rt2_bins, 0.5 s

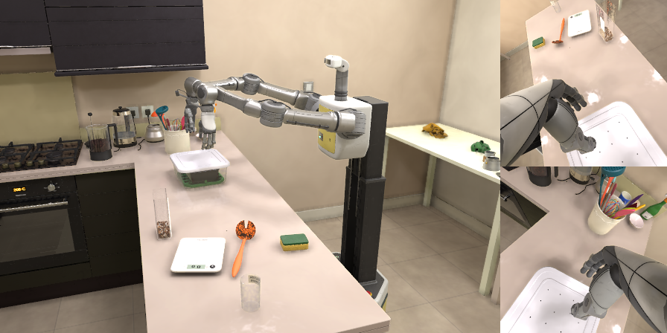R 798 -281 244, 4 47 -88, 8 -88 -47, 64, tips 12 11 134, 25 91 135, 6 92 135, -11 92 131. L 764 -12 244, 17 -44 -88, 15 -87 46, 64, tips 12 -11 134, 25 -91 135, 7 -91 135, -12 -92 131. Base. Camera 980 1879 791, -22 -92 -34, -97 24 -2

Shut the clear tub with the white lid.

1 128 128 128 128 128 128 97 128 128 128 128 128 128 128 128 128 128 128 128 128 128 128 128 128 128 97 128 128 128 128 128 128 128 128 128 128 128 128 128 128 128
